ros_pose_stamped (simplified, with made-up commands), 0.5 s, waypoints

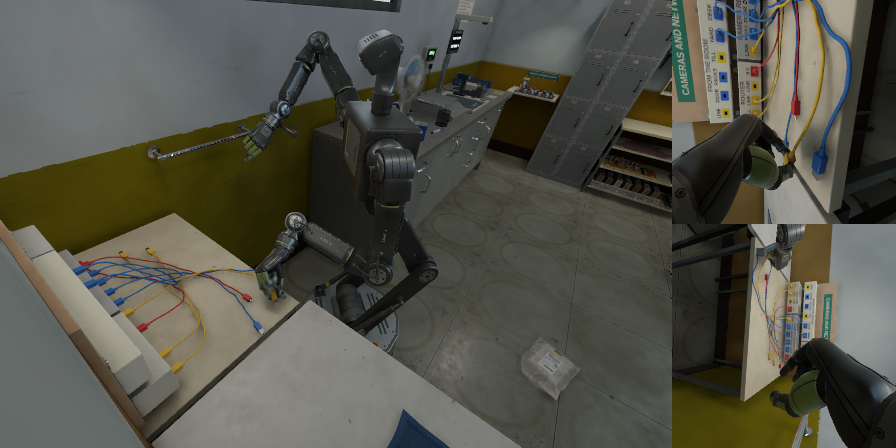R 446 -219 247, 68 -7 -73, 9 100 -1, 13, tips 15 27 125, 15 67 125, 6 44 74, -10 40 66, -22 39 59. L 371 297 41, -15 66 -73, -98 -22 -1, 2, tips 14 -33 124, 16 -58 126, 6 -43 71, -10 -40 62, -21 -40 56. Base. Camera 364 913 763, -20 -78 -59, -98 19 9
right_pose: {position: {x: 0.4455, y: -0.2189, z: 0.2473}, orientation: {x: 0.042, y: 0.930, z: -0.020, w: 0.364}}
right_gripper: {position: 0.0132}
right_thumb: {thumb_x: 0.0154, thumb_y: 0.0271, thumb_z: 0.1248}
right_index: {index_x: 0.0153, index_y: 0.0669, index_z: 0.1254}
right_middle: {middle_x: 0.0064, middle_y: 0.0436, middle_z: 0.0740}
right_ring: {ring_x: -0.0102, ring_y: 0.0401, ring_z: 0.0658}
right_little: {little_x: -0.0216, little_y: 0.0394, little_z: 0.0594}
left_pose: {position: {x: 0.3707, y: 0.2972, z: 0.0408}, orientation: {x: -0.728, y: 0.580, z: 0.283, w: 0.230}}
left_gripper: {position: 0.0022}
left_thumb: {thumb_x: 0.0142, thumb_y: -0.0334, thumb_z: 0.1243}
left_index: {index_x: 0.0164, index_y: -0.0580, index_z: 0.1261}
left_middle: {middle_x: 0.0063, middle_y: -0.0432, middle_z: 0.0705}
left_ring: {ring_x: -0.0097, ring_y: -0.0403, ring_z: 0.0621}
left_little: {little_x: -0.0208, little_y: -0.0396, little_z: 0.0556}
base: {forward: 0.0000, left: 0.0000, turn_left: 0.000}

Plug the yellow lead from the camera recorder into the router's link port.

right_pose: {position: {x: 0.4448, y: -0.2186, z: 0.2476}, orientation: {x: 0.042, y: 0.930, z: -0.021, w: 0.364}}
right_gripper: {position: 0.0128}
right_thumb: {thumb_x: 0.0154, thumb_y: 0.0275, thumb_z: 0.1243}
right_index: {index_x: 0.0151, index_y: 0.0666, index_z: 0.1251}
right_middle: {middle_x: 0.0063, middle_y: 0.0434, middle_z: 0.0738}
right_ring: {ring_x: -0.0103, ring_y: 0.0401, ring_z: 0.0656}
right_little: {little_x: -0.0214, little_y: 0.0394, little_z: 0.0595}
left_pose: {position: {x: 0.4067, y: 0.3082, z: 0.0805}, orientation: {x: -0.613, y: 0.700, z: 0.238, w: 0.278}}
left_gripper: {position: 0.0000}
left_thumb: {thumb_x: 0.0167, thumb_y: -0.0508, thumb_z: 0.1186}
left_index: {index_x: 0.0186, index_y: -0.0419, index_z: 0.1201}
left_middle: {middle_x: 0.0063, middle_y: -0.0433, middle_z: 0.0647}
left_ring: {ring_x: -0.0097, ring_y: -0.0404, ring_z: 0.0581}
left_little: {little_x: -0.0211, little_y: -0.0408, little_z: 0.0515}
base: {forward: -0.0001, left: 0.0001, turn_left: 0.001}
